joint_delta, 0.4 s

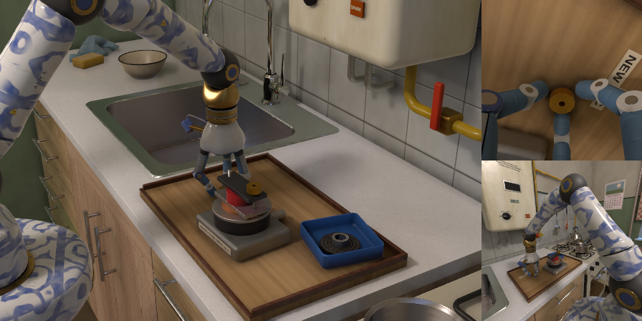R joints -11 31 14 100 -9 50 17, 499 177 34, 0 0 -100, 98 20 0, 33, tips 0 -24 146, 21 13 147, -21 12 147. Torso joints 542. Base. Camera 308 -961 660, 17 88 -44, 98 -20 -2

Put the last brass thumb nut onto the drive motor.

R500500500500500500500487t500507501i493496500m505497500
